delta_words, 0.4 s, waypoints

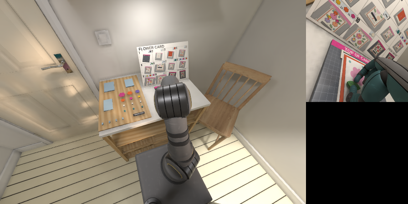R 107 556 555, 1 100 4, 19 -4 98, 4, tips 15 25 91, 15 47 93, 6 37 57. Base. Head -18 50. Camera 579, 0 77 64, 100 0 0

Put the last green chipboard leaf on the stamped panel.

R right 1 down 8 away 1 cw 2 close 4t501502499i501497498m500500499 B500500500 E501500
